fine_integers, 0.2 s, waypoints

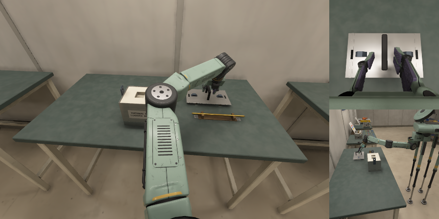R 990 39 75, 50 15 -85, 28 -96 0, 50. Base. Camera 235 31 516, 71 28 -65, 36 -93 0
98996,3943,7539,-29214,-4166,-8251,4990,0,0,0

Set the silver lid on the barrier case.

99010,3880,7148,-29224,-4161,-8246,988,24,27,4
